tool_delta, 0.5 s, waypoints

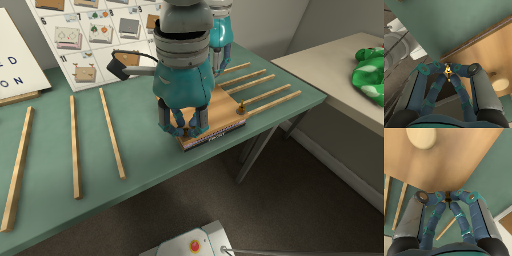R 45 212 359, 1 100 0, -20 0 98, 15, tips 0 -14 123, 14 0 123, 0 14 123, -14 0 123. L -10 212 181, 0 100 0, -65 0 76, 15, tips 0 14 123, 14 0 123, 0 -14 123, -14 0 123. Base. Head -20 50. Camera 1078, 0 77 64, 100 0 0

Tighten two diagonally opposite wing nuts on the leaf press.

R500500505500500623485t500510495i485500492m500485492r515500493 L499501505500500623485t500499501i500500501m500501500r501500501 B500500500
